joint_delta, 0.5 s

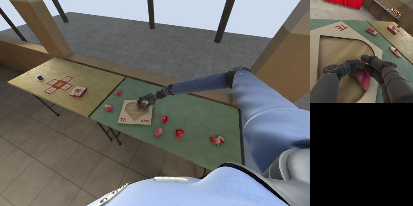R joints 72 34 -114 83 -8 20 122, 822 12 46, 11 82 -57, 91 15 39, 3, tips 0 -14 176, 15 7 176, -15 16 178. Torso joints 850. Base. Head -10 50. Camera 134 -19 881, 63 -11 -77, -17 -99 0

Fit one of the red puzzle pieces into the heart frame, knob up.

R499500500499500500499508t500495500i500505500m500505500 B500500500
